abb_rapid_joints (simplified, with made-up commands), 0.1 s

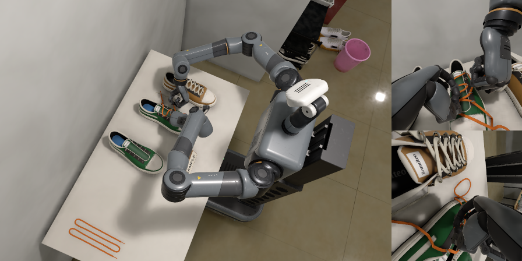R joints 52 53 -60 84 -74 74 12, 527 -64 92, 38 61 -69, -88 2 -47, 0, tips 17 40 109, 24 50 109, 6 44 66, -13 40 59. L joints 88 51 -95 123 -146 65 -53, 477 -9 110, 15 -34 -93, -98 -17 -9, 0, tips 17 -40 107, 24 -50 109, 6 -44 68, -13 -42 60. Torso joints 656. Base. Camera 324 526 1452, 3 -35 -93, -92 -38 11
T_ROB_R: MoveAbsJ [52.0,52.9,-60.0,84.5,-73.8,74.4,12.0], v10, fine, tool0;
T_ROB_R: g_MoveTo 0.0;
T_ROB_R: Set_thumb [16.6,39.9,108.7];
T_ROB_R: Set_index [24.2,50.0,109.4];
T_ROB_R: Set_middle [5.6,43.7,65.8];
T_ROB_R: Set_ring [-13.3,40.5,58.6];
T_ROB_L: MoveAbsJ [88.0,51.2,-95.5,122.8,-145.8,65.1,-53.2], v10, fine, tool0;
T_ROB_L: g_MoveTo 0.0;
T_ROB_L: Set_thumb [16.5,-40.3,107.3];
T_ROB_L: Set_index [24.2,-50.2,108.6];
T_ROB_L: Set_middle [5.6,-44.0,67.7];
T_ROB_L: Set_ring [-13.4,-41.7,59.9];
Set_torso [656.3];
Set_base [0.0,0.0,0.0];

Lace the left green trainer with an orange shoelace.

T_ROB_R: MoveAbsJ [50.2,55.3,-58.0,87.4,-75.9,71.6,-0.8], v150, fine, tool0;
T_ROB_R: Set_thumb [18.4,46.4,105.2];
T_ROB_R: Set_index [24.2,43.8,105.8];
T_ROB_R: Set_middle [5.6,44.7,63.8];
T_ROB_R: Set_ring [-13.2,41.3,57.9];
T_ROB_L: MoveAbsJ [85.2,52.7,-93.0,125.8,-146.6,67.3,-45.1], v150, fine, tool0;
T_ROB_L: Set_thumb [17.5,-43.3,106.3];
T_ROB_L: Set_index [24.2,-48.2,107.6];
T_ROB_L: Set_middle [5.6,-44.0,65.4];
T_ROB_L: Set_ring [-13.3,-42.1,58.5];
Set_base [-0.1,0.0,0.0];
